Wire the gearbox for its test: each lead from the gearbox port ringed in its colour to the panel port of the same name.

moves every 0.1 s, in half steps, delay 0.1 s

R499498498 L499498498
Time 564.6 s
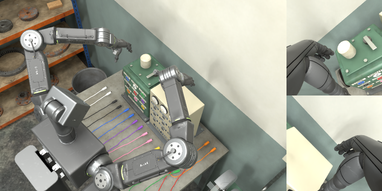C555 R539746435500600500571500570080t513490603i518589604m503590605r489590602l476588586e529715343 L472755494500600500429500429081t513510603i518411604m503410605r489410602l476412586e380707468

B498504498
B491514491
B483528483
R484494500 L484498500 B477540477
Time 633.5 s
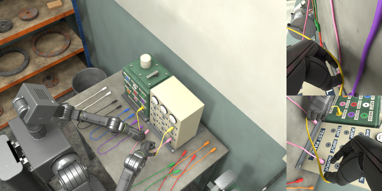C555 R511828398572567517477500597010t512523605i513555605m506537562r492534555l482534549e454836315 L496865440564560547441500581003t513471602i514448603m506464558r492466552l483467547e384834459

Rt500499500 Lt500502501i499497501m500500497r500500498l500500498
Lt500502501m500499498r500499498l500500498
Lt500502501m500499500r500499500l500499500
Rt500499500 Li500498501m500500502l500500501
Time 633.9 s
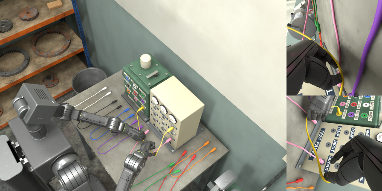C555 R511828398572567517477500597010t512523605i513555605m506537562r492534555l482534549e454836315 L496865440564560547441500581005t512472603i513446604m506463555r492466550l482466545e384835459

Rt500499500 Lt500502501m500500503r500500502l500500502
Rt500500499 Lm500500503r500500502
Rt500500499 Lr500500502l500500502
Rt500499500 Lm500500502
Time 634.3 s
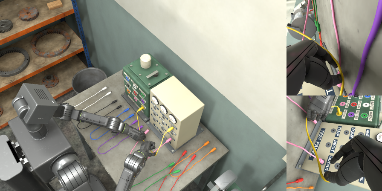C555 R511828398572567517477500597009t512524604i513555605m506537562r492534555l482534549e454836315 L496865440564560547441500581006t512472604i513445605m506463558r492466552l482466547e384835459

Rt500499501 Lr500500501
hold
Lm500500501r500501501
hold
Ll500501501
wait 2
R498488506498490506500e537480491
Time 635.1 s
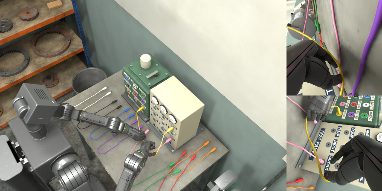C555 R511828398572567517477500597009t513524605i513555605m506537562r492534555l482534549e454836315 L496865440564560547441500581006t512473604i513445605m506463560r492466554l482467549e384835459

R497478513495480514500t499499500e572460485
R499466517491472521500e602438483
R501456518490470525500e609426486
R499440507492474527500e608412482
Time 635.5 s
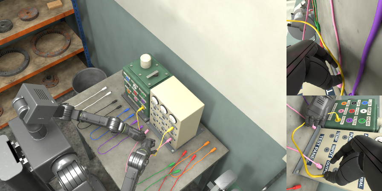C555 R511825400565573522467501594010t512523605i513555605m506537562r492534555l482534549e463831313 L496865440564560547441500581007t512474604i513444605m506463560r492466554l482467549e384835459

R497428498492480524500e599404481 Lt501510500i500495500m500500502r500500502l501500501
R497424488491488521500t501501500e582404476 Lt501515500i499492500
R495430484492494517500e563414478
R497450488e539442485 Lt500505500
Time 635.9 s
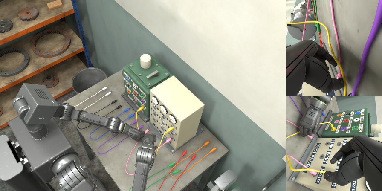C555 R511815400552582524457500590009t512524605i513555605m506537562r492534555l482534549e479816310 L496865440564560547441500581021t513484604i513439605m506463562r492466555l482467550e384835459

R496472492498500506500e519470492 Lt500500501i500499500
hold
Lt500498500
R497498500
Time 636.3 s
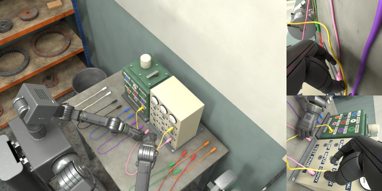C555 R511810399549584523457500590009t513524605i513555605m506537562r492534555l482534549e484809307 L496865440564560547441500581024t513486605i512436605m506463562r492466556l483467550e384834459

hold
hold
hold
R495498504
hold
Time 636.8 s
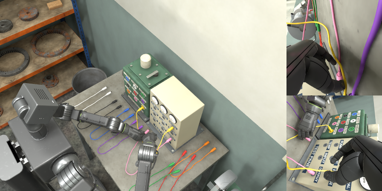C555 R511810399549584523457500590009t513524605i513555605m506537562r492534555l482534549e484809307 L496865440564560547441500581022t513485604i512436605m506463562r492466556l483467550e384834459

hold
hold
hold
L502500501500494500500t500498500i500502500
L503502502498488499500t500496500i500505500
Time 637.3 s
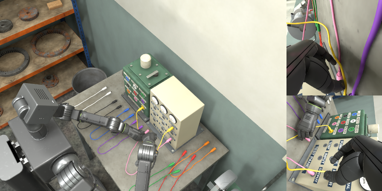C555 R510810399549584523457500590009t513524605i513555605m506537562r492534555l482534549e484809308 L496865440564560547441500581022t513485604i512436605m506463562r492466556l483467550e384834459

L505502504498482499500t500496500
L505500504498480499500t500496500i500504500
L502500504500484500500t500496500i500504500
L500500503t500496500i500504500
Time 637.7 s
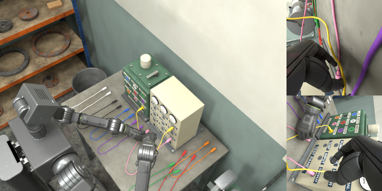C555 R510810399549584523457500590009t513524605i513555605m506537562r492534555l482534549e484809308 L497866441561560552435500576016t513481604i513441605m506463562r492466556l483467550e385837455

Lt500496500
Lt501496499i501504499m500500499r500500499
L497500500t500499500i500501500m499500500r499500500
Lt500498500i500502500
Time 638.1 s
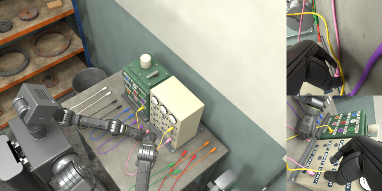C555 R510810399549584523457500590009t513524605i513555605m506537562r492534555l482534549e484809308 L497866441558560554432500573010t512477604i513445605m506463562r492466555l483467550e385838452

Lt501494499i501506499m500500498r500500498l500500498
Lt500497500i500503500m500500501r500499500l500499500
Lt500497501i500503501m500500501r500500501l500500501
Lt500498501i500502501l500500501
